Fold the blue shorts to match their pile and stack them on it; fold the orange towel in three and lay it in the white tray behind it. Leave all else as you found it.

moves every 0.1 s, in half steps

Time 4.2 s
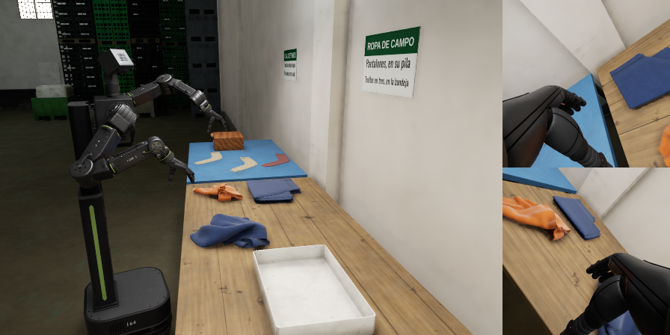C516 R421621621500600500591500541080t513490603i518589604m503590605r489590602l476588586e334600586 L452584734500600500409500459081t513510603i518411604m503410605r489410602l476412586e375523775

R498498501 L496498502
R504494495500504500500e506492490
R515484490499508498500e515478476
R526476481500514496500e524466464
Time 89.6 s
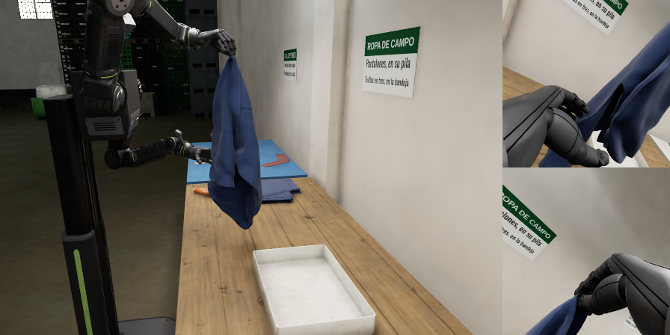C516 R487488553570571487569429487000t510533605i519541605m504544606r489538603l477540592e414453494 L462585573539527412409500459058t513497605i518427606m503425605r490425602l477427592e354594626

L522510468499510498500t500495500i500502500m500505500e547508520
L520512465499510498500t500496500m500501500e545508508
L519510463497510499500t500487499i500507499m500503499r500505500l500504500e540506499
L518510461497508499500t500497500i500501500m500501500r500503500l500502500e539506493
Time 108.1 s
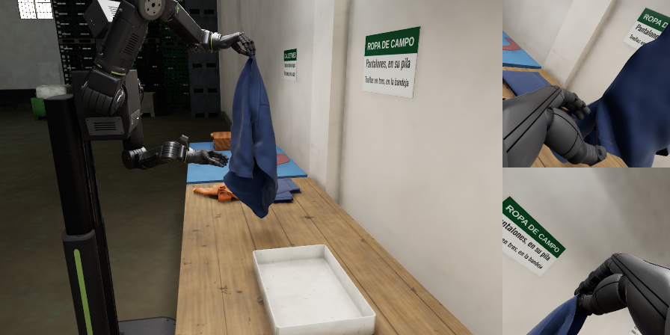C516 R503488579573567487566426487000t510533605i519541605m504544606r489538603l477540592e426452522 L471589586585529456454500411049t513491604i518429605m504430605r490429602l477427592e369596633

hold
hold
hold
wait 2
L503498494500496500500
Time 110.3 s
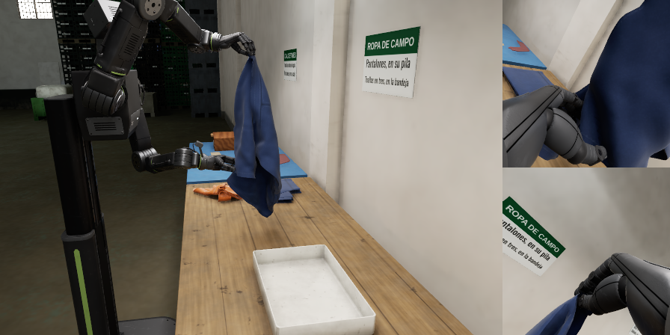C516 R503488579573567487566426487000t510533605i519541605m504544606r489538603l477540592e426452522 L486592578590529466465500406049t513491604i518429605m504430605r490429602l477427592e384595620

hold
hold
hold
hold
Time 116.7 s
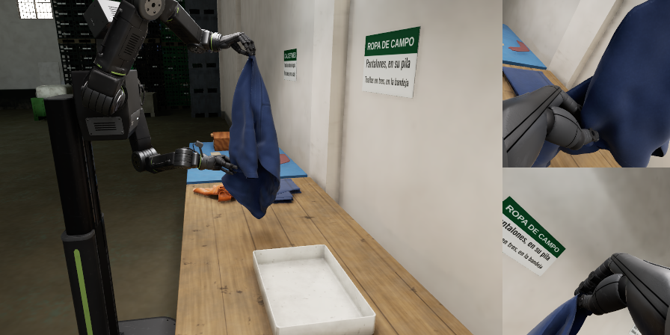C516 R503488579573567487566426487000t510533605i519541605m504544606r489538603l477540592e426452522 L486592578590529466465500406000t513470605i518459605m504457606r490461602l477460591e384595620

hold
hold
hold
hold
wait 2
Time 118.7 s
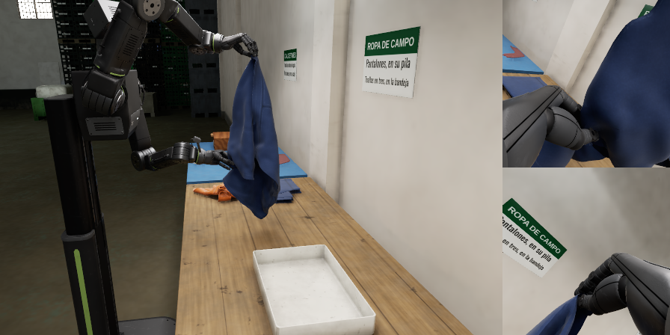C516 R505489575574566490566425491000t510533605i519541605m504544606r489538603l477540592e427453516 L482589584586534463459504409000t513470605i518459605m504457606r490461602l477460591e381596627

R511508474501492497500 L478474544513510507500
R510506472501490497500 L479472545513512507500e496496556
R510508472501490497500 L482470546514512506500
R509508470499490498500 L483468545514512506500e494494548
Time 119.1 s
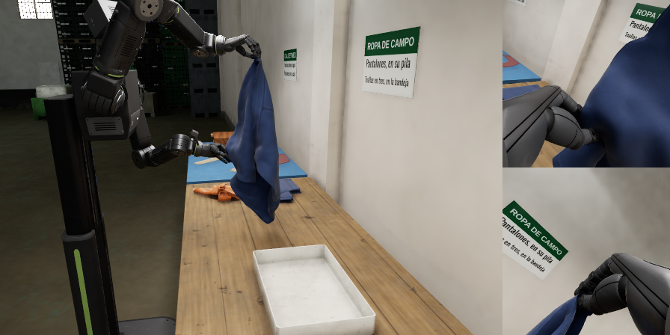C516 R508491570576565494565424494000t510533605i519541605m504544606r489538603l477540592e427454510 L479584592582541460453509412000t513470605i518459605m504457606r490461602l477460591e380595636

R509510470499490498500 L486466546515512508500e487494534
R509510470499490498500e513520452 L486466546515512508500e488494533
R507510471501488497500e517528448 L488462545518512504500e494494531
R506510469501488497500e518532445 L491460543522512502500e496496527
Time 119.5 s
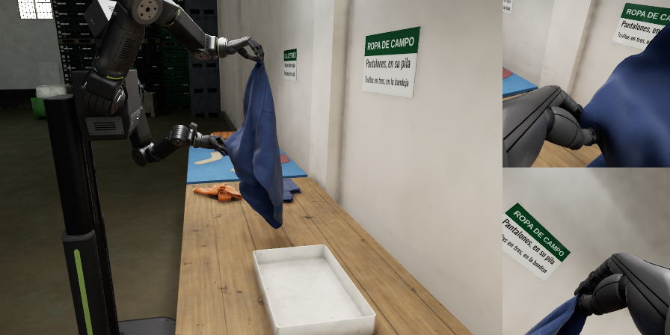C516 R510493565577564499564423499000t510533605i519541605m504544606r489538603l477540592e429457502 L477579600577548459446515417000t513470605i518459605m504457606r490461602l477460591e378594643

R506510469501488497500e516532444 L496458543522510499500
R506510469499490498500e515534447 L498456544524510498500
R507510471500490500500e513536448 L501454545525508496500
R506512472502490499500e511538449 L506452545527508495500
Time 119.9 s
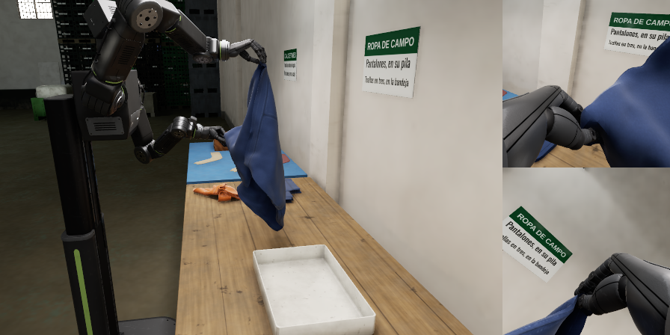C516 R512495560577564504564423503000t510533605i519541605m504544606r489538603l477540592e431463493 L477572607575554461441527424000t513470605i518459605m504457606r490461602l477460591e379592650

R506512472502488499500e508538448 L507450544527508495500
R505512470501488497500e508540448 L509450543527510495500
R505512470499488498500e508542451 L511448542525510496500
R505512470501490497500e506544452 L514446543526510498500
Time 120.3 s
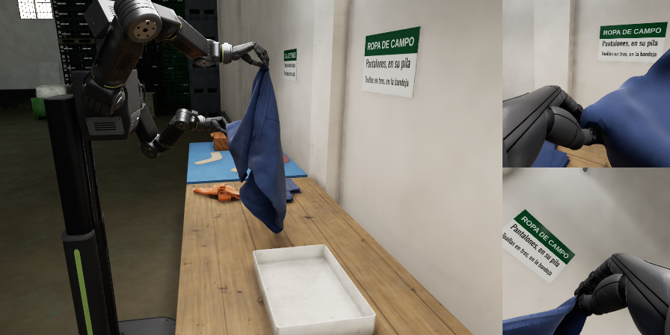C516 R513498556577563509563422507000t510533605i519541605m504544606r489538603l477540592e432469484 L479564615574557466438540432000t513470605i518458605m504458606r490461602l477460591e384587659

R504514473501488497500e503544455 L515446542528508497500
R505514475501488497500e502544456 L517444541528508497500
R503514476499488498500e501544459 L516444539527510495500
R501514477499488498500e502546461 L515444537527510495500
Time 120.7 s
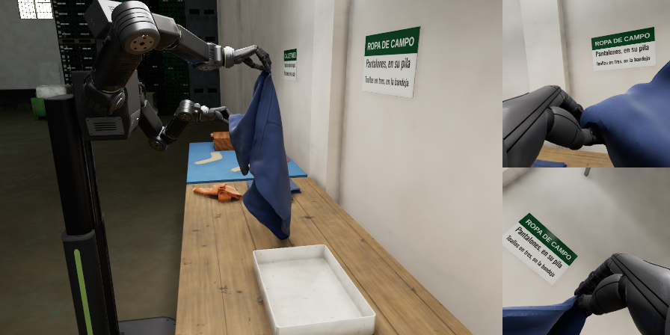C516 R515500551577562514561422511000t510533605i519541605m504544606r489538603l477540592e433477476 L482555622574561471436551443000t513470605i518458605m504458606r490461602l477460591e390581669

R500514479502488499500e501546463 L514446535528510497500
R500514479502488499500e498544467 L514448535528508497500
R500514482501488497500e497544470 L512450535524510494500
R500516482501488497500e497544470 L511450533523512492500
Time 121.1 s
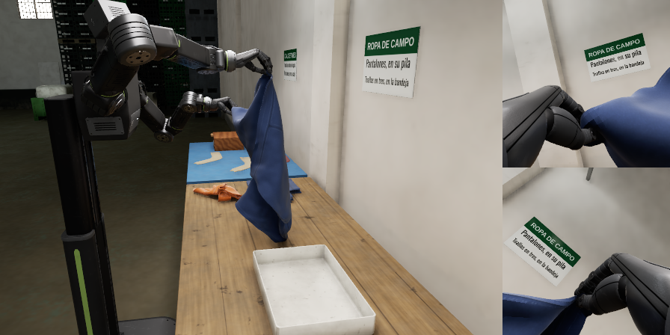C516 R515503548576561520560421515000t510533605i519541605m504544606r489538603l477540592e432484469 L485546628574564477434560455000t513470605i518458605m504458606r490461602l477460591e394572677

R496516484501488497500e496544471 L510450531522514490500
R495516482501488497500e494542472 L510450531522514490500
R493516483501488497500e492542472 L509452529522512490500
R493516483501490497500e491540475 L511454528522512490500
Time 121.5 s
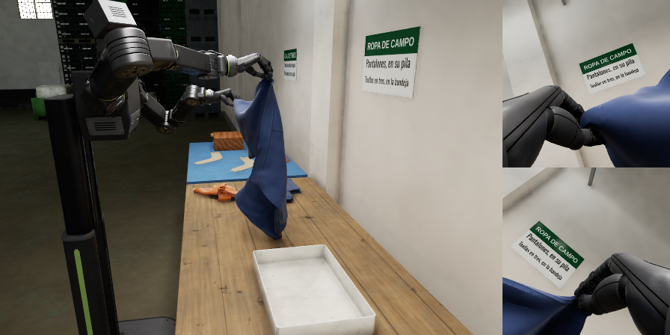C516 R515506545576560525557420519000t510533605i519541605m504544606r489538603l477540592e431492464 L487538633575563480434569469000t513470605i518458605m504458606r490461602l477460591e394564684

R492516484501490497500 L511454526520512491500
R492514486501490497500 L511456526520512491500
R491514487502488499500 L509456525518512491500
R491514487502488499500 L509458525518512491500
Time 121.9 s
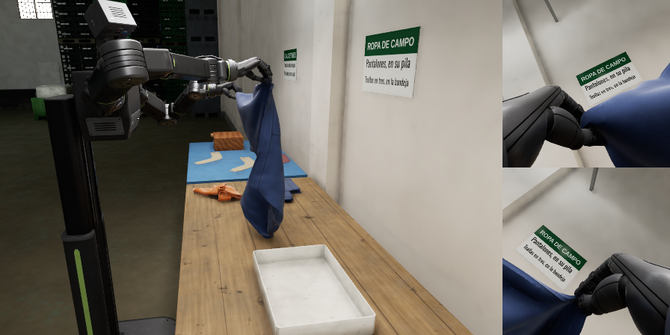C516 R515509543575559530555419522000t510533605i519541605m504544606r489538603l477540592e429497460 L490531638577562482436575483000t513470605i518458605m504458606r490461602l477460591e393556690

R489514488501490497500 L508458523518512491500
R490514490501490497500 L509460520519510492500
R490514490501490497500 L509462518519510492500
R491514491502492499500 L509464518517510493500
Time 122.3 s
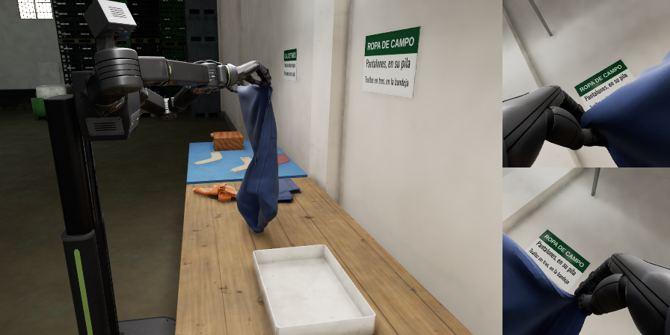C516 R513512541573558535553419525000t511533605i519541605m504544606r489538603l477540592e426502458 L492524641578560484439579495000t513470605i518458605m504458606r490461602l477460591e393549693

R491514491502492499500 L508466516516510492500
R489514492500492500500 L508466514514510492500
R489512492499492498500 L507468512514508492500
R489510492499494498500 L505470513512508493500
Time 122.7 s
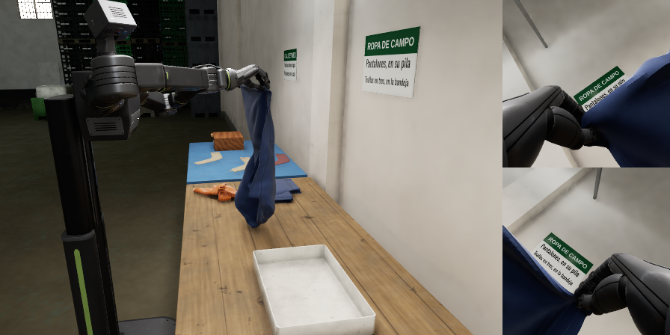C516 R512515540572558539551418527000t511533605i519541605m504544606r489538603l477540592e425505456 L494518644580558485442581506000t513470605i518458605m504458606r490461602l477460591e392544696

R493506495
R496502497502498499500 L498490505
R497498499
hold
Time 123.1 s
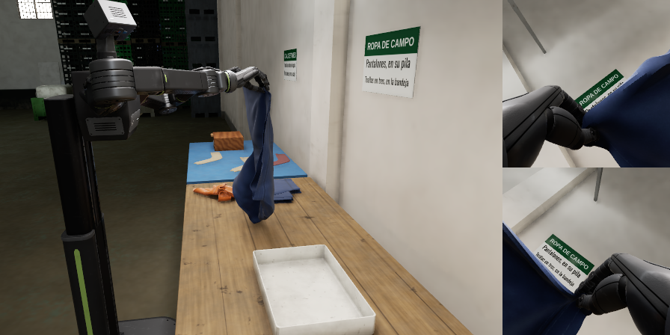C516 R512516540572557540550418528000t511533605i519541605m504543606r489538603l477540592e424506455 L495516645581557485444582510000t513470605i518458605m504458606r490461602l477460591e392542696

hold
hold
hold
hold
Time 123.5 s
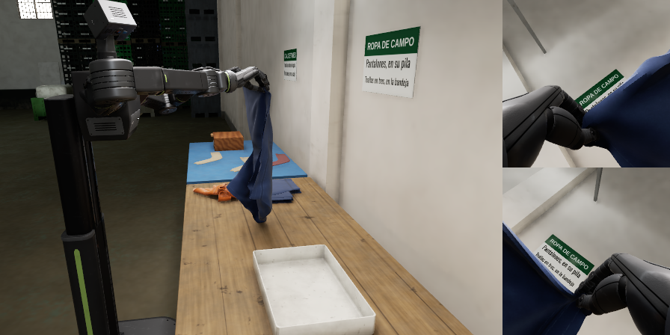C516 R512516540572557540550418527000t511533605i519541605m504543606r489538603l477540592e424506455 L495516645581557485444582510000t513470605i518458605m504458606r490461602l477460591e392542696

hold
hold
hold
hold
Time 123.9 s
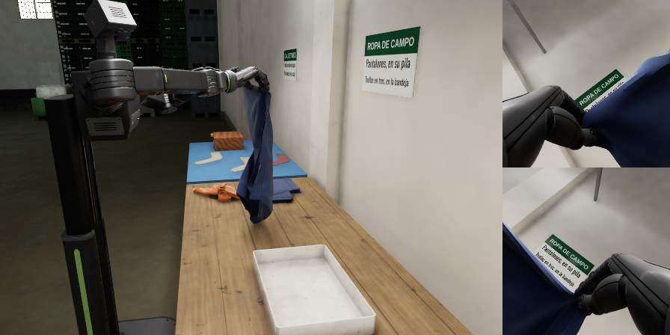C516 R512516540572557540550418527000t511533605i519541605m504543606r489538603l477540592e424506455 L495516645581557485444582510000t513470605i518458605m504458606r490461602l477460591e392542696

hold
hold
hold
hold
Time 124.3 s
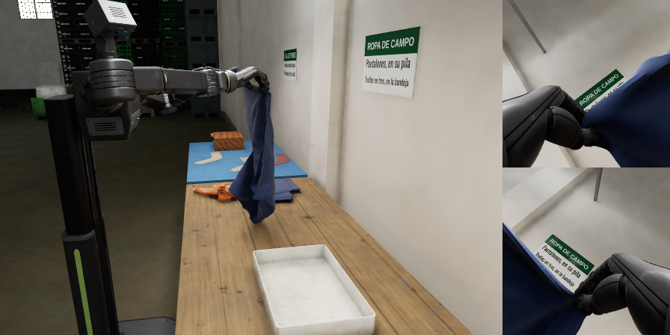C516 R512516540572557540550418527000t511533605i519541605m504543606r489538603l477540592e424506455 L495516645581557485444582510000t513470605i518458605m504458606r490461602l477460591e392542696

hold
hold
hold
hold
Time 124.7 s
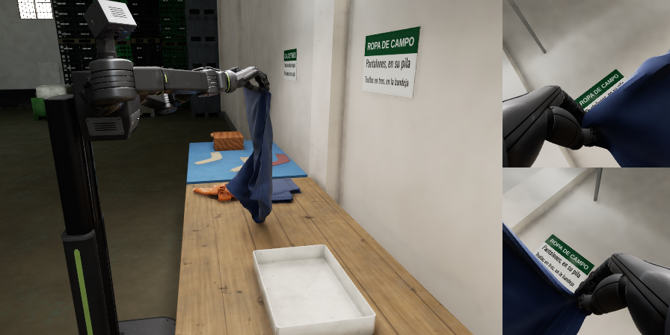C516 R512516540572557540550418527000t511533605i519541605m504543606r489538603l477540592e424506455 L495516645581557485444582510000t513470605i518458605m504458606r490461602l477460591e392542696

hold
hold
hold
hold
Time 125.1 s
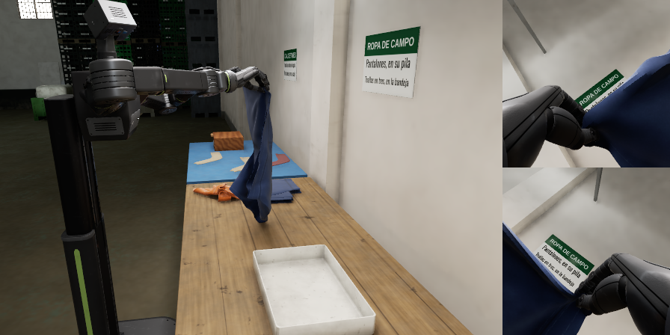C516 R512516540572557540550418527000t511533605i519541605m504543606r489538603l477540592e424506455 L495516645581557485444582510000t513470605i518458605m504458606r490461602l477460591e392542696

B497500500
B489500500
B478500500
B467500500
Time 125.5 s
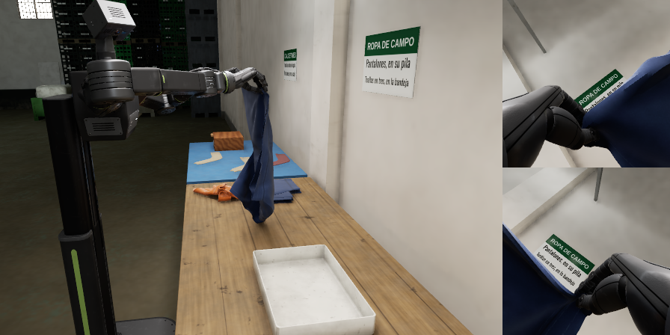C516 R509517539571558540551418527000t511533605i519541605m504543606r489538603l477540592e419506454 L492517644580558485443582510000t513470605i518458605m504458606r490461602l477460591e387542696

L483492498 B458500501
B450500501
B443499500
B437499500
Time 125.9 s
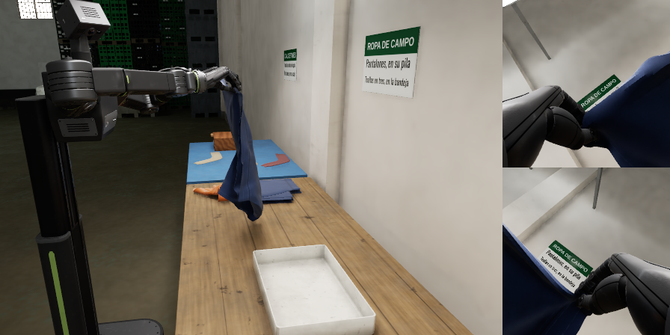C516 R486516536572557540550418527000t511533605i519541605m504544606r489538603l477540592e399506451 L469516641581557485444582510000t513470605i518458605m504458606r490461602l477460591e367542692

B433500501
R496498497 B432500501
B432499501
B433499501
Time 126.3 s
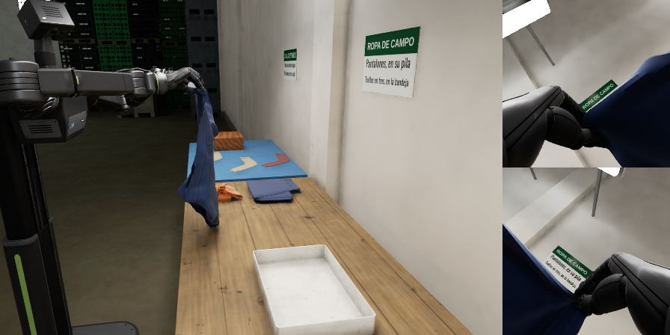C516 R458516531572557540550418528000t511533605i519541605m504544606r489538603l477540592e371506446 L441516636581557485444582510000t513470605i518458605m504458606r490461602l477460591e338542688

B435500500
B440500500
B447500500
B454500501
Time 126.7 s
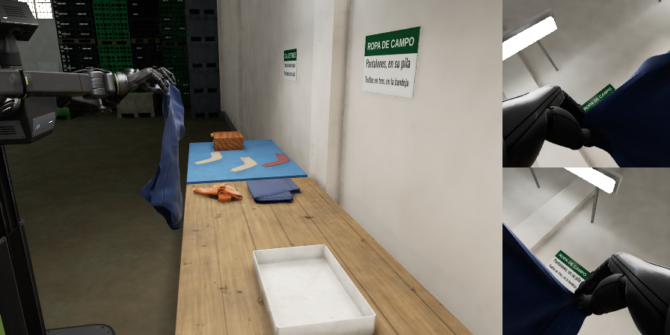C516 R432516527572557541550418528000t511533605i519541605m504544606r489538603l477540592e346506442 L415516632581557485444582510000t513470605i518458605m504458606r490461602l477460591e313542683

B463500501
B473499500
B484499500
B493500500
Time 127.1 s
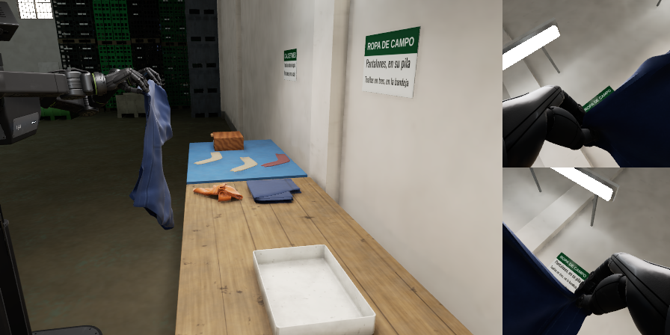C516 R420515525572557541550418528000t511533605i519541605m504543606r489538603l477540592e334506440 L402516630581557485444582510000t513470605i518458605m504458606r490461602l477460591e301542681

hold
hold
hold
hold
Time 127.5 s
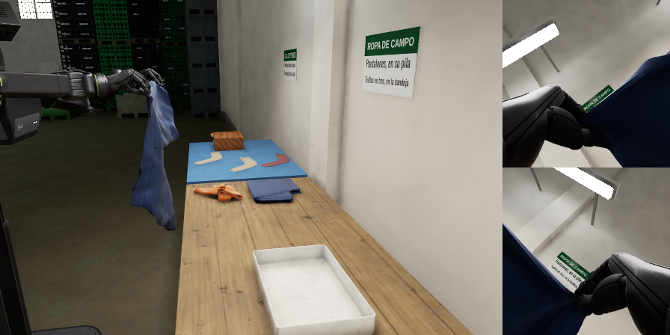C516 R421516525571557541550418528000t511533605i519541605m504543606r489538603l477540592e333506440 L404516630581557485443582510000t513470605i518458605m504458606r490461602l477460591e300542681

hold
hold
hold
hold
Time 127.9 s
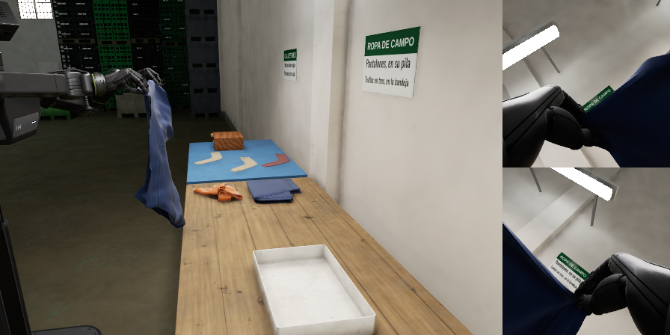C516 R420516525571557541550418528000t511533605i519541605m504543606r489538603l477540592e333506440 L402516630581557485444582510000t513470605i518458605m504458606r490461602l477460591e300542681

hold
hold
hold
hold
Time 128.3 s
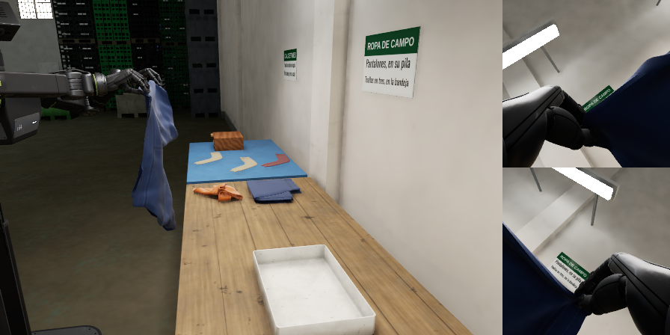C516 R420516525571557541550418528000t511533605i519541605m504543606r489538603l477540592e333506440 L403516630581557485444582510000t513470605i518458605m504458606r490461602l477460591e300542681

R496500500 L496500500
R497506499e503508501 L497508499e504510498
R497518499e503520501 L498520501e504522498
R497532499e501534502 L498532501e504536498
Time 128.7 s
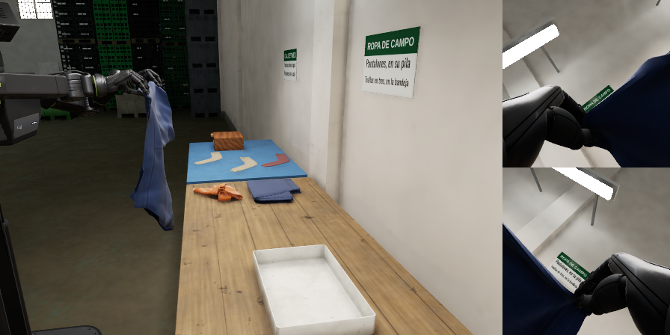C516 R420517525571557541550418528000t511533605i519541605m504543606r489538603l477540592e333508440 L403518630581557485444582510000t513470605i518458605m504458606r490461602l477460591e300543681

R497544499e503544501 L496544500e502546499
R497556499e503552501 L496556500e499554498
R497556499e503554501 L496558500e497554499
R496554500e503552501 L497554499e500552500
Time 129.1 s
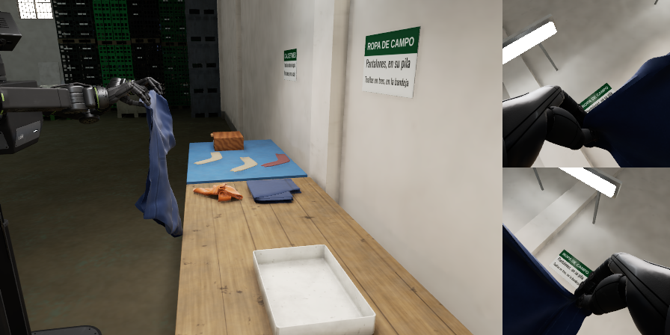C516 R420526525571557541550418528000t511533605i519541605m504543606r489538603l477540592e333516440 L403527630581557485444582510000t513470605i518458605m504458606r490461602l477460591e300552681

R496550500e503550501 L496550500e502550499
R496550500e503550501 L496550500e502550499
R497546499e501550502 L496548500e502550499
R497548499e501552502 L496550500e502552499
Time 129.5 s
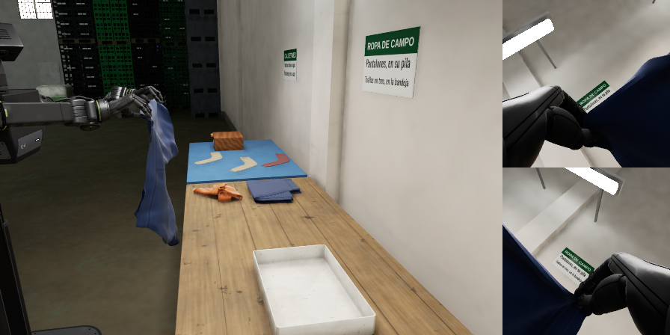C516 R420535525571557541550418528000t511533605i519541605m504543606r489538603l477540592e333525440 L403536630581557485444582510000t513470605i518458605m504458606r490461602l477460591e300561681

R497550499e501552502 L498550501e502554499
R497550499e501552502 L498548501e502552499
R496550497e501550502 L498550501e502552499
R496550497e500552500 L496550500e500552500
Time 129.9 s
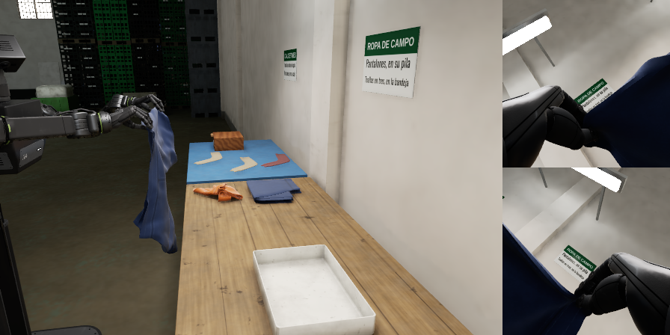C516 R420544525571557541550418528000t511533605i519541605m504543606r489538603l477540592e333534440 L403544630581557485444582510000t513470605i518458605m504458606r490461602l477460591e300570681

R496550500e501552502 L496552500e500552500
R496548500e503552501 L496550500e502552499
R497546499e503550501 L496548500e502550499
R497544499i496481490e501548502 L496544500e502548499
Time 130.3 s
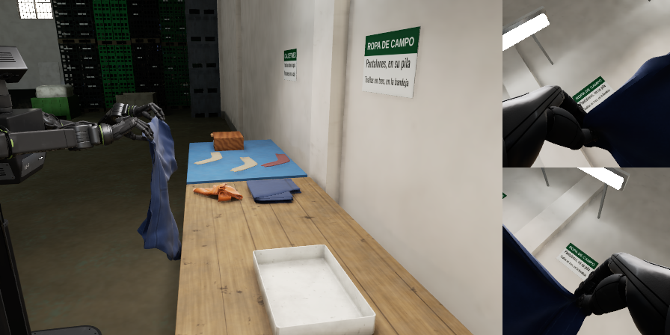C516 R420553525571557541550418528000t511533605i519541605m504544606r489538603l477540592e333543440 L403553630581557485444582510000t513470605i518458605m504458606r490461602l477460591e300578681

R497546499e501548502 L496546500e502550499
R497548499e501550502 L497548499e502550499
R497548499e501550502 L498548501e502550499
R497542499e501546502 L498542501e504546500
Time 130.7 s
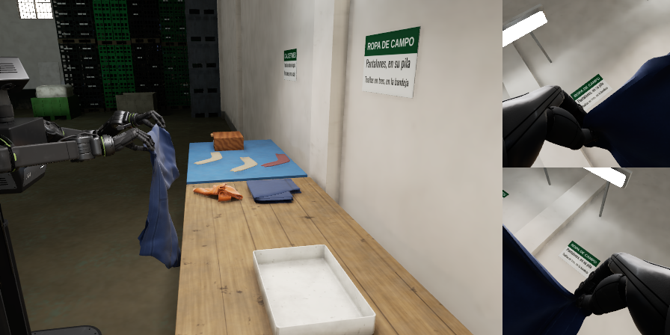C516 R420562525571557541550418528000t511533605i519541605m504543606r489538603l477540592e333551440 L403562630581557485444582510000t513470605i518458605m504458606r490461602l477460591e300587681

R497530499e499540503 L496532502e505540502
R496516500 L496518500
hold
hold
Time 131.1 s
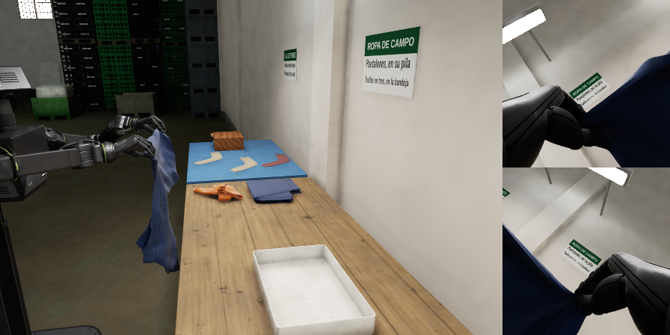C516 R420566525571557541550418528000t511533605i519541605m504543606r489538603l477540592e333556440 L403566630581557485444582510000t513470605i518458605m504458606r490461602l477460591e300592681

hold
hold
hold
R492512498498500501500 L503510501
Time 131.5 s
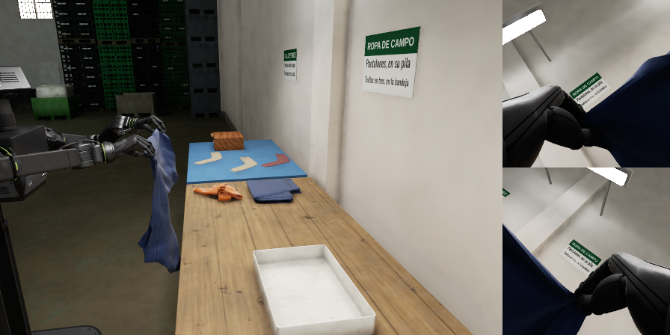C516 R420566525571557541550418528000t511533605i519541605m504543606r489538603l477540592e333556440 L403566630581557485444582510000t513470605i518458605m504458606r490461602l477460591e300592681

R485524497499502503500 L505524502502502504500
R478536496498502505500 L510536502501504506500
R476542497497504506500 L512544501501504506500
R474548498497504506500 L514548501501504506500
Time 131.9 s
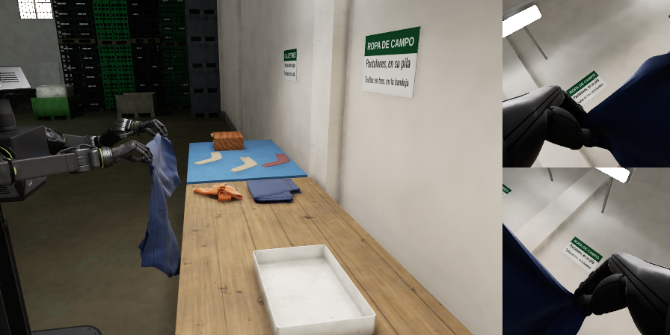C516 R418571525571559539552419528000t511533605i519541605m504543606r489538603l477540592e332558439 L405571630579559484442580511000t513470605i518458605m504458606r490461602l477460591e300593681

R471552497497504506500 L516552500502504508500
R470556495497504506500 L519554501502504508500
R469556496496504509500 L518558500502504508500
R469558496496504509500 L519558501502504508500
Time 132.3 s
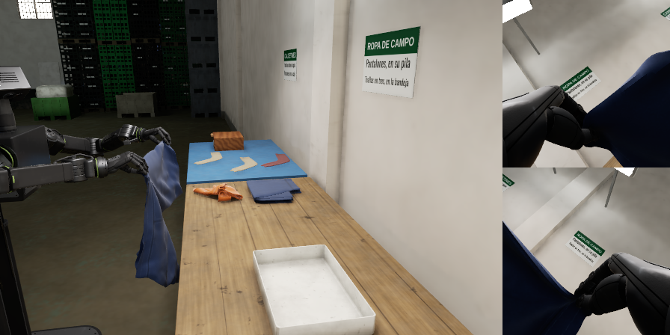C516 R413581524569563536556422528000t511533605i519541605m504543606r489538603l477540592e331562438 L408581630576563483438578513000t513470605i518458605m504458606r490461602l477460591e301596680

R469558496496504509500 L517558502502504508500
R469556496495504507500 L517556502502506508500
R470554498495504507500 L516554500502506508500
R471552497497502506500 L516552500502504508500
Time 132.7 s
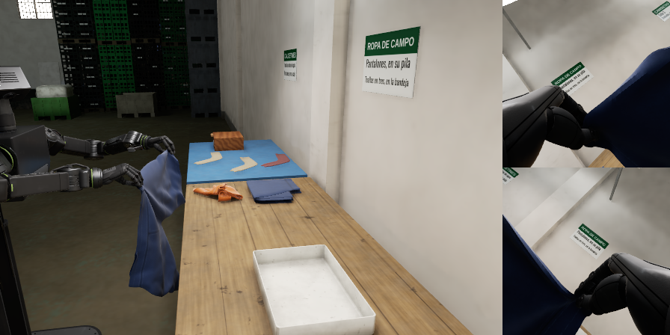C516 R408591524567567532560426529000t511533605i519541605m504544606r489538603l477540592e330565437 L411591630572567482435574516000t514470605i518458605m504458606r490461602l477460591e302598679

R473550496497502506500 L516548500502504508500
R476544497497502506500 L514544501
R478538498497504506500 L510536502503502505500
R486524499 L505524502502502504500
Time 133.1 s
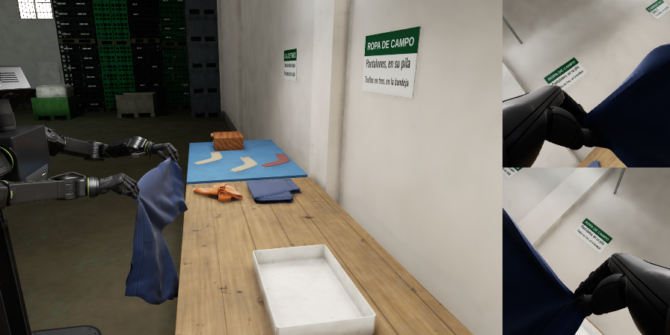C516 R404599523565570530564428529000t511533605i519541605m504544606r489538603l477540592e329567437 L414599630569570481433572518000t514470605i518458605m504458606r490461602l477460591e303600677

R490512498
R495502498
hold
hold
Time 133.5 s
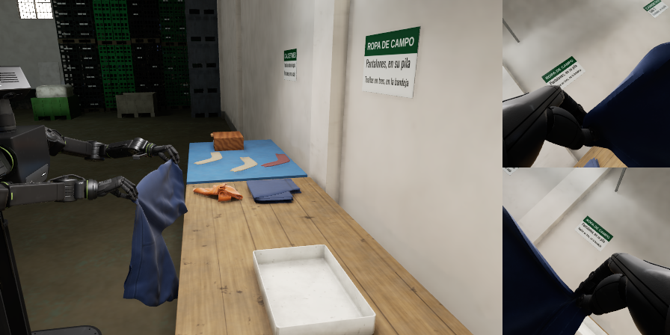C516 R403601523565571529564429529000t511533605i519541605m504544606r489538603l477540592e329567437 L415601631568570481432571519000t514470605i518458605m504458606r490461602l477460591e303599677

hold
B501500500
B506500500
B514500500
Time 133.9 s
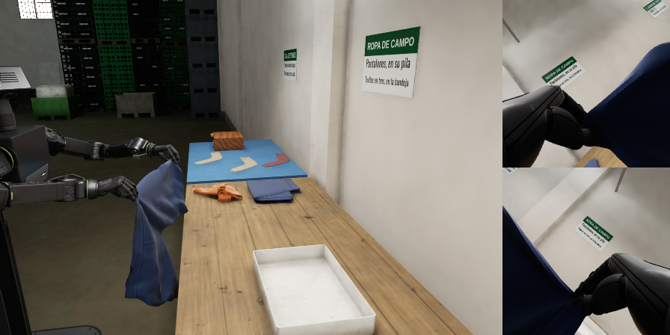C516 R404601523565571529564429529000t511533605i519541605m504544606r489538603l477540592e330567437 L415601631569570481432571519000t514470605i518458605m504458606r490461602l477460591e304599678

B522500500
B530500500
B537500500
B542500500
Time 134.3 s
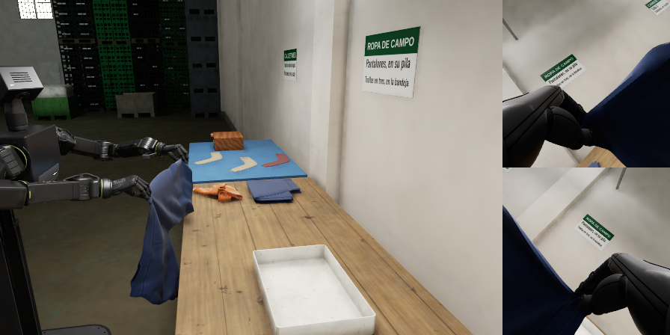C516 R416601525565571529564429529000t511533605i519541605m504544606r489538603l477540592e343567439 L428601633568570481432571519000t514470605i518458605m504458606r490461602l477460591e317599679

B547500500
B552500500
B556500501
B559500501
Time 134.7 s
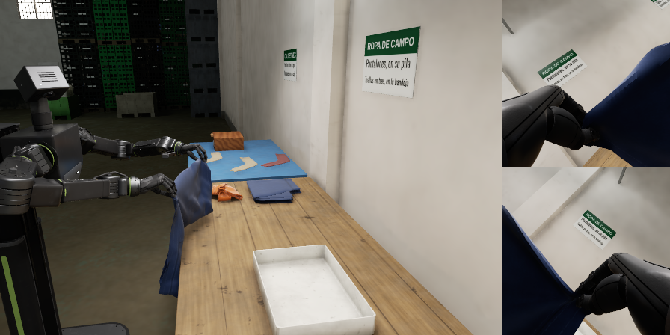C516 R438601529565571529564429529000t511533605i519541605m504544606r489538603l477540592e364567443 L449601636568570481432571519000t514470605i518458605m504458606r490461602l477460591e338599683

B560500500
B561500500
B560500500
B558500500
